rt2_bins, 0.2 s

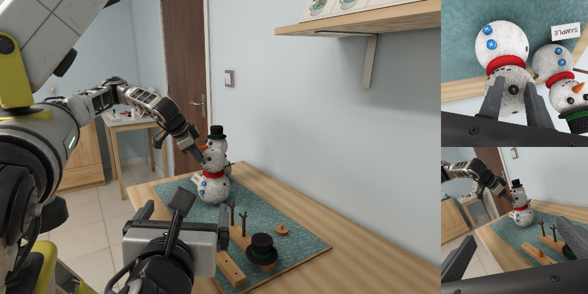R 285 -179 269, 41 91 -7, 91 -41 -5, 110. L 438 264 193, 51 21 -84, 10 95 30, 28. Base. Camera 205 -544 498, 35 89 -31, 93 -37 -2

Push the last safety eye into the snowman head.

0 128 128 128 128 128 128 0 128 128 128 128 128 128 178 128 128 128
